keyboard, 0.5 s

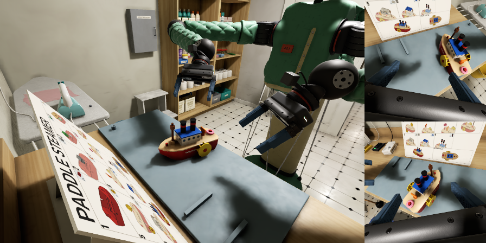R 36 221 594, -24 60 -76, -95 0 30, 110. L 182 250 390, -74 67 -4, -5 0 100, 110. Camera 1300, 0 48 88, 100 -1 0

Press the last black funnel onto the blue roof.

R> a12 r27 w59
